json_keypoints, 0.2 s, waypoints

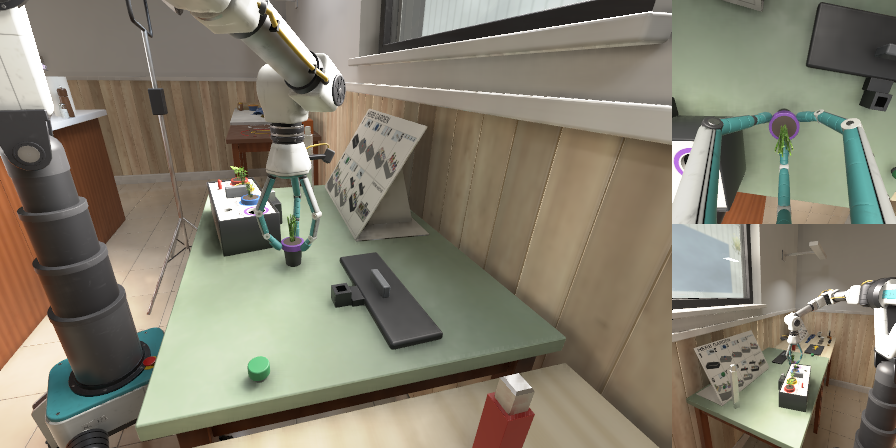R 391 -396 51, 0 0 -100, -65 -76 0, 43, tips 0 -28 200, 24 14 200, -25 15 199. Base. Camera 109 -931 362, 54 74 -41, 81 -59 1
{"arm": {"points": [391.1, -395.4, 171.0, 411.8, -371.4, 51.0, 370.5, -419.6, 51.0], "thumb": [0.0, -27.6, 199.7], "index": [24.0, 14.1, 199.7], "middle": [-24.9, 14.6, 199.4]}, "base": [0.0, 0.0, 0.000]}

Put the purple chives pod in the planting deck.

{"arm": {"points": [391.0, -395.7, 173.5, 406.1, -378.2, 53.5, 375.9, -413.3, 53.5], "thumb": [0.0, -13.9, 195.8], "index": [7.4, 4.1, 194.3], "middle": [-8.3, 4.6, 194.0]}, "base": [0.0, -0.2, 0.000]}
